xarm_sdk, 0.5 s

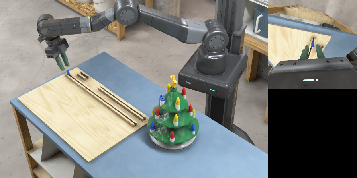R 448 -591 73, 0 29 -96, -100 2 0, 26. Base. Camera 1756 582 1298, -67 -41 -63, -49 87 -4
arm.set_servo_cartesian([448.1, -591.3, 72.5, 179.8, 17.1, -91.3])
arm.set_gripper_position(200)
base.move(0.0, 0.0, 0.0)

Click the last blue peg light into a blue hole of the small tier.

arm.set_servo_cartesian([446.8, -582.7, 41.8, 179.8, 17.1, -91.3])
